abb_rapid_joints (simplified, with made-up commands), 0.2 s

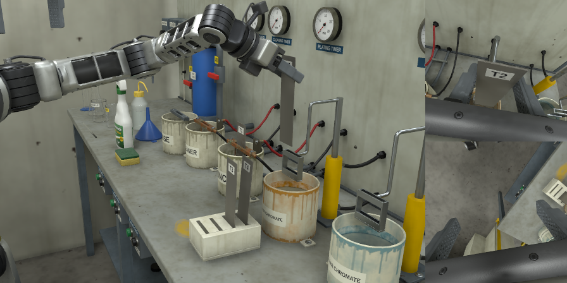R joints 150 5 -94 74 149 -106 76, 278 34 513, 0 0 -100, 0 100 0, 110. L joints 99 60 -79 91 40 -89 -113, 578 466 385, 61 59 -53, 70 -72 0, 49. Torso joints 476. Camera 739 -478 547, -32 89 -32, 94 34 0
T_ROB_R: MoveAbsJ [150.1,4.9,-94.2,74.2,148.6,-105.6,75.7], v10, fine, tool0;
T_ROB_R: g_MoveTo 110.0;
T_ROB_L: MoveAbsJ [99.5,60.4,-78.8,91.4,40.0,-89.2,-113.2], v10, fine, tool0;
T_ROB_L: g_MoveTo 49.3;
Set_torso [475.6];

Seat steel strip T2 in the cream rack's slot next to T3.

T_ROB_R: MoveAbsJ [150.2,4.9,-94.2,74.2,148.6,-105.7,75.7], v10, fine, tool0;
T_ROB_L: MoveAbsJ [103.4,61.0,-76.5,97.6,45.6,-98.1,-113.8], v300, fine, tool0;
T_ROB_L: g_MoveTo 39.2;
